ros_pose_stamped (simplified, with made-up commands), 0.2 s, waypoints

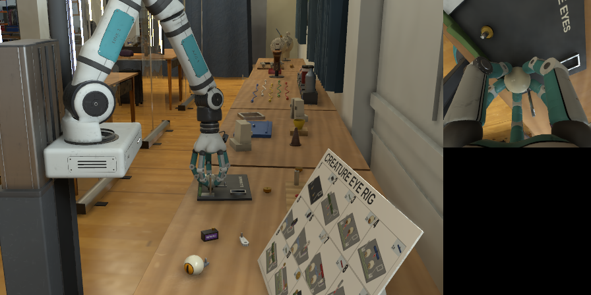R 381 154 44, 1 -11 -99, 12 -99 11, 39, tips 0 -27 146, 26 -8 147, 16 23 146, -16 22 147, -25 -8 146. Base. Camera 401 -1312 551, 1 96 -26, 100 -1 0
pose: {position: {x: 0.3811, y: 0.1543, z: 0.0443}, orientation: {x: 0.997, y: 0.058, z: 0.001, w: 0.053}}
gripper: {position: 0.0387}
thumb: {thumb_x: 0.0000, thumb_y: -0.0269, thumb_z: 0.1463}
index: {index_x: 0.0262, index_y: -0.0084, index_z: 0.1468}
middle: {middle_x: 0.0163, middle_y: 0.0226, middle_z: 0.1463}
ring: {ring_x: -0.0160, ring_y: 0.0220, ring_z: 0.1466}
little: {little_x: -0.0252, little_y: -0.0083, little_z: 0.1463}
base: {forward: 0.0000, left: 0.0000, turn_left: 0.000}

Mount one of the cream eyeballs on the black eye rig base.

pose: {position: {x: 0.3812, y: 0.1543, z: 0.0445}, orientation: {x: 0.997, y: 0.058, z: 0.001, w: 0.053}}
gripper: {position: 0.0400}
thumb: {thumb_x: 0.0000, thumb_y: -0.0279, thumb_z: 0.1455}
index: {index_x: 0.0266, index_y: -0.0081, index_z: 0.1464}
middle: {middle_x: 0.0160, middle_y: 0.0232, middle_z: 0.1458}
ring: {ring_x: -0.0166, ring_y: 0.0228, ring_z: 0.1459}
little: {little_x: -0.0257, little_y: -0.0081, little_z: 0.1460}
